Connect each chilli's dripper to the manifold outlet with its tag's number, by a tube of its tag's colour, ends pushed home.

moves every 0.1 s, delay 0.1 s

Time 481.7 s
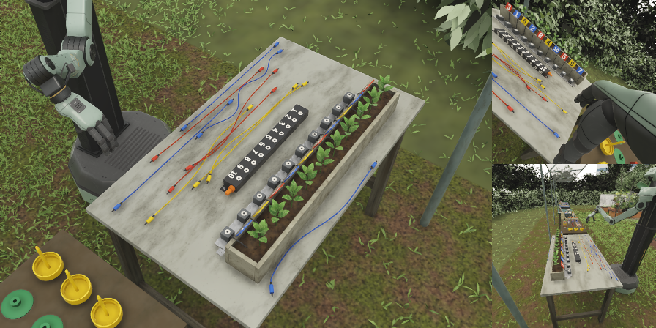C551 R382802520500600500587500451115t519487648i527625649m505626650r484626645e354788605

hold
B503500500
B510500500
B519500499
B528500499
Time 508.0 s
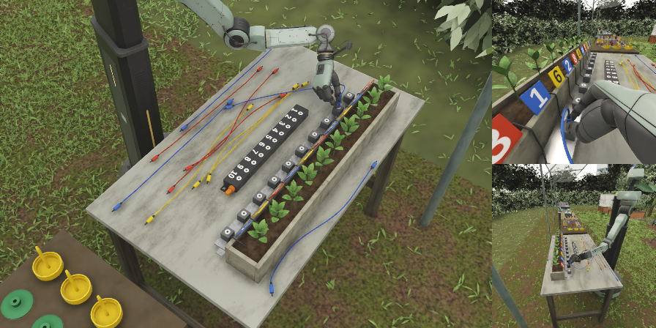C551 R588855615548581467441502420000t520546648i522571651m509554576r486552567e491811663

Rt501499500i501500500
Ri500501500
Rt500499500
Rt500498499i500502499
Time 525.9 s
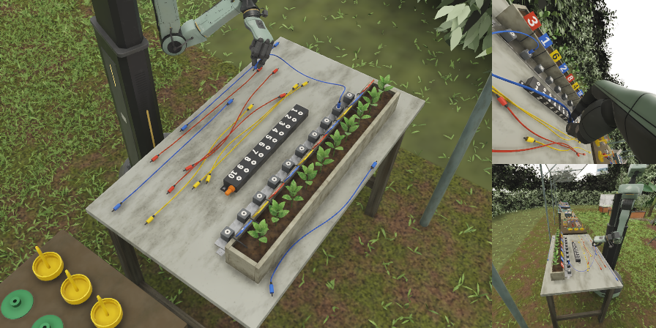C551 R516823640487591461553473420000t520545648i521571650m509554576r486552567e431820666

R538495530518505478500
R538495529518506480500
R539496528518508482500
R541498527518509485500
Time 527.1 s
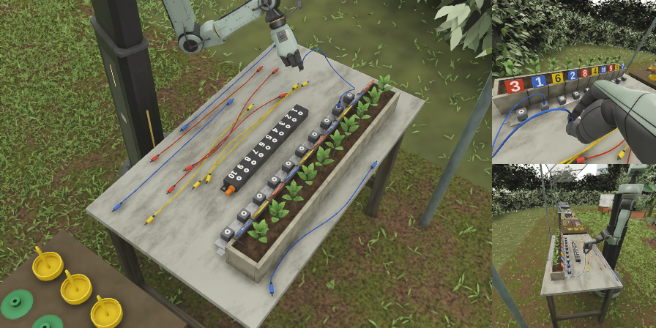C551 R551829631546589502502501400000t519545648i522571650m509554576r486552567e443818663

R498521450501513489500
R497527456501512490500
R497532466502511494500
R498534479502509499500
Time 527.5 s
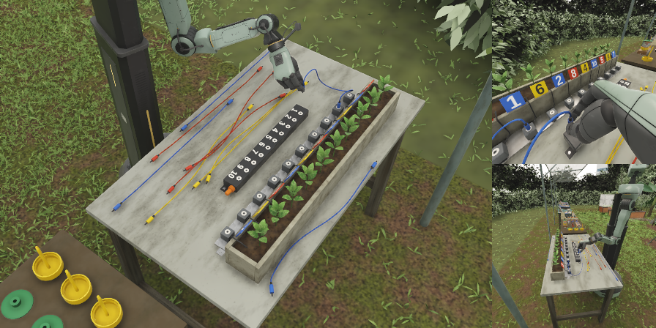C551 R551840610559581495483507402000t519545648i522571650m509554576r486552567e439819661

R499532490502507504500
R500527496502506509500t502511496
R500518499502505509500
R500508500
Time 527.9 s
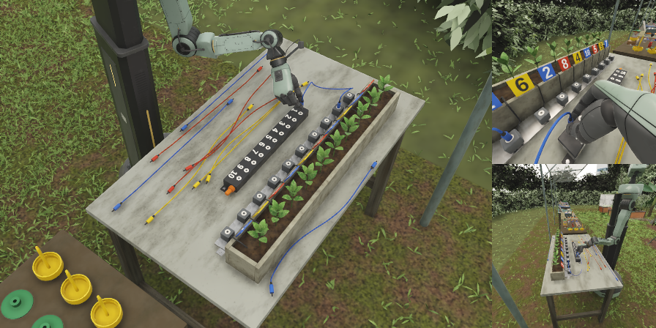C551 R551851607552585493474508404000t519545648i522571650m509554576r486552567e444818660

Rt502508497i501491497m500500499
Rt501504499i500495498
Rt501503499i500496498m500500501r500500501
Ri500496499r500499502
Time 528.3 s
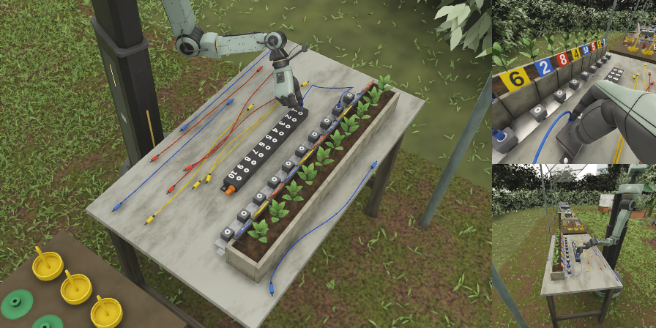C551 R551852607550586493472508404000t520544648i521571650m509554576r486552567e445818660

Rm500499502
Rm500499502r500499502
hold
hold
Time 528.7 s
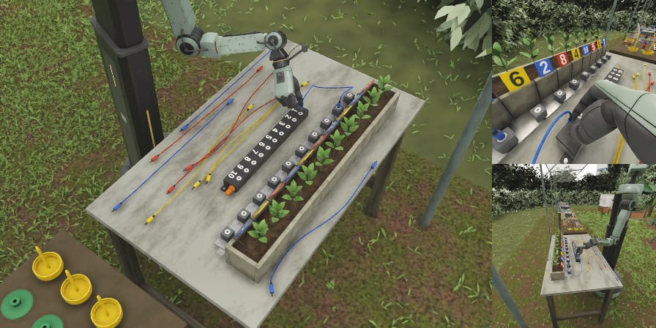C551 R551853607550586493472508404000t520544648i521572650m509553578r487551569e445818660

R500502501499500499500
R499505502498500497500
R499505501498500497500t501505499i501494499
R499505500
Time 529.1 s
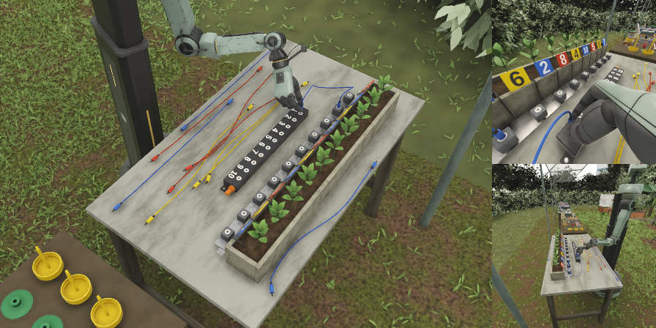C551 R551854607552585492473507404000t520544648i521572650m509553578r487551570e443818661

R500504500
R500504500
R500504500t501507498i501493498m500501499r500500499
Rt500508497i501491497m500501498r500501498
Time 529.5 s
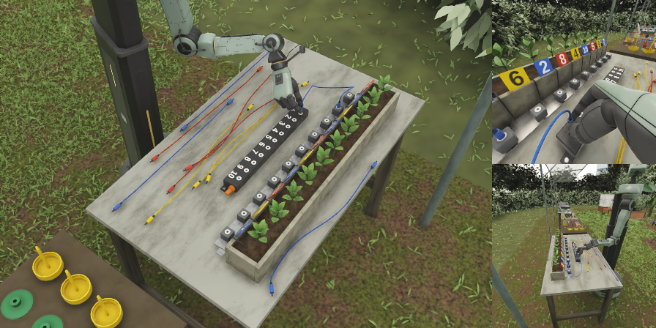C551 R551855607553584491473507404000t521545648i521571651m509553578r487551570e442818661

Rt500510497i501490497
Rt500511496i501489496
R500504501t501514495i503485495
R500505501t501517494i503482494
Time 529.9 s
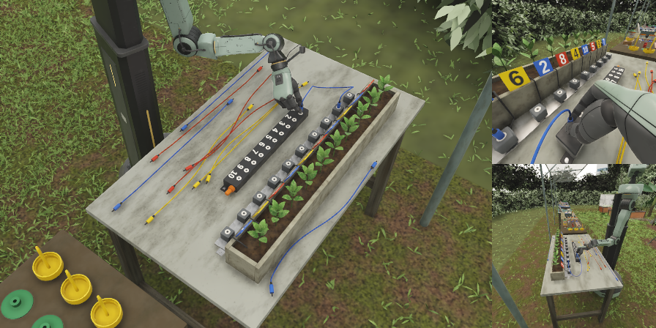C551 R551855607553584491473507404000t521545647i521571650m509554577r486552568e442818661

R500507500
R499509500i503482493
R499510501i503481493m500500499
hold
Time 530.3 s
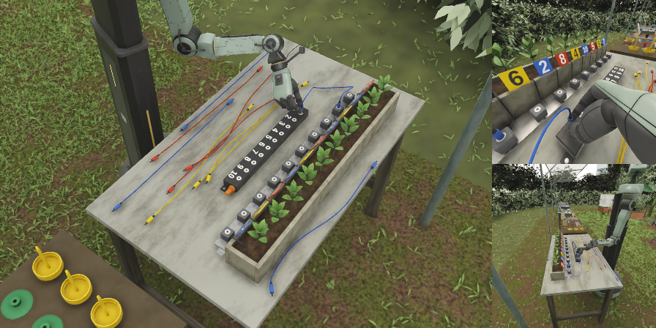C551 R551855607553584491473507404000t522546647i522571650m509554576r486552568e442818661

hold
R501511501t499517493i503479492r500500499
R501513501t499519493i503478492
Rt500518494i504476491
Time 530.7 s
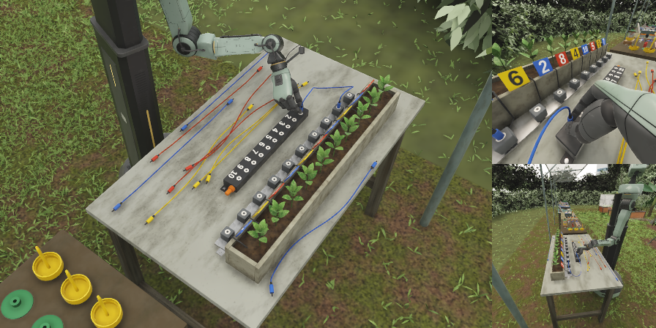C551 R551855607554584490473507404000t522547647i521572650m509554576r486552567e442818661

R498512501
R498512502
R499511504
hold
